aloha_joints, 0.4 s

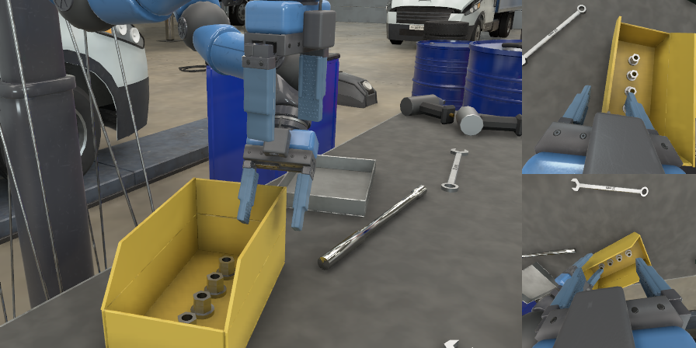R joints 0 49 65 0 -114 0, 683 -216 276, 0 0 -100, 0 -100 0, 94. L joints -26 35 54 27 -67 -52, 620 -149 116, 17 -55 -82, -95 -31 1, 64. Torso joints 818. Camera 969 -695 411, -52 78 -34, 83 56 0
[-0.450, 0.616, 0.947, 0.475, -1.161, -0.911, 0.68, 0.000, 0.854, 1.140, 0.000, -1.994, 0.000, 1.00, 0.818]

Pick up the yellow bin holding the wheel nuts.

[-0.474, 0.681, 0.754, 0.490, -1.033, -0.956, 0.32, 0.000, 0.854, 1.141, 0.000, -1.995, 0.000, 1.00, 0.818]
